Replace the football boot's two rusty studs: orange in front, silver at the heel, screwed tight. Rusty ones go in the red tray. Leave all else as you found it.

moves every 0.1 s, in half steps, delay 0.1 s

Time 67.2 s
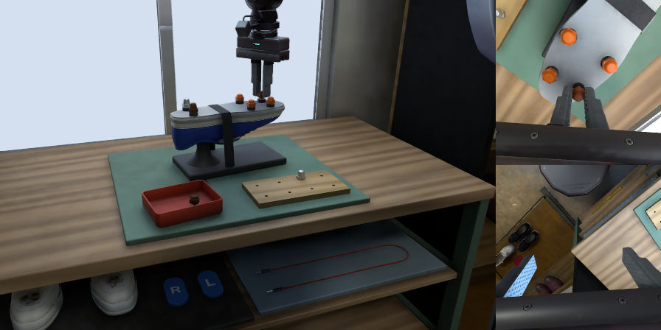C524 R611513428500600500404500527110e672415385 L508566499500600500432500573015e495451438

L500502497500618500500e535472513
L501502499500618500500
L501502499500618500500e527484510
L501502499500618500500e511498506
L501502499501618499500e504502504
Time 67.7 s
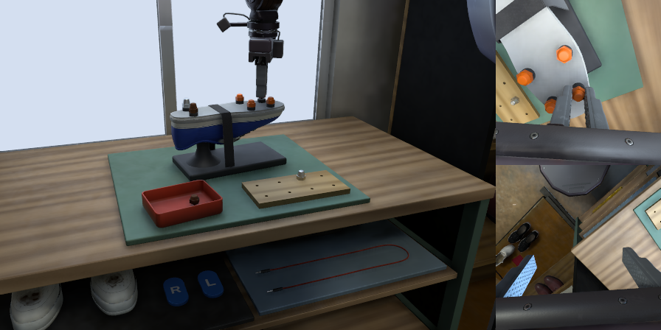C524 R611513428500600500404500527110e672415385 L508566499500600500525500597015e502445440

L501502499501618499500e501502504
L501502499500618500500e503504506
L501502499500618500500e503506506
L500502497500618500500e501506504
L500502497500616500500e501506504
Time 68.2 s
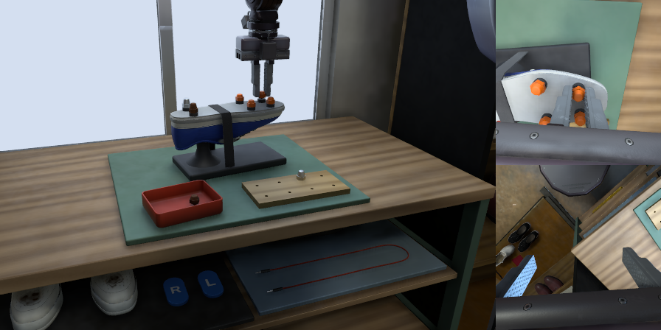C524 R611513428500600500404500528110e672415385 L508566499500600500600500508015e502445440

L500502497500616500500e499508504
L500502497500618500500e499508504
L500502497500618500500e501506504
L500502497500618500500e503506506
L500502497500618500500e503504506
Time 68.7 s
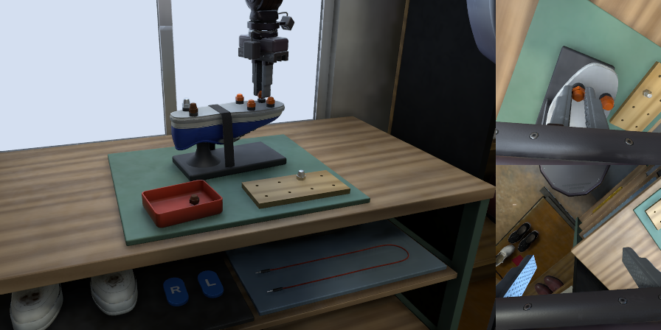C524 R611513428500600500404500527110e672415385 L509566499500600500551500414015e502445440

L500502497500616500500e504502504
L500502497500610500500e506504506
L500502497501596501500
L500502497501558501500
L500502497500522500500
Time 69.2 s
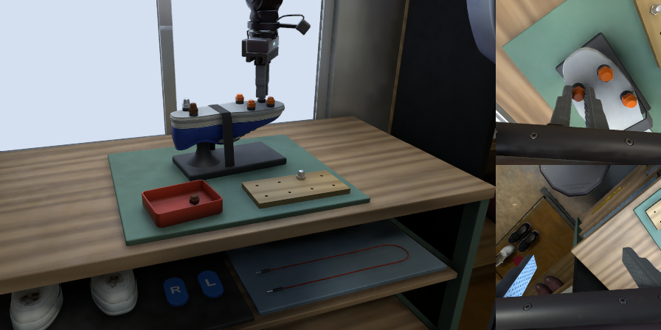C524 R611513428500600500404500527110e672415385 L509566499500600500466500406015e504444441

hold
hold
L500498497
hold
hold
hold
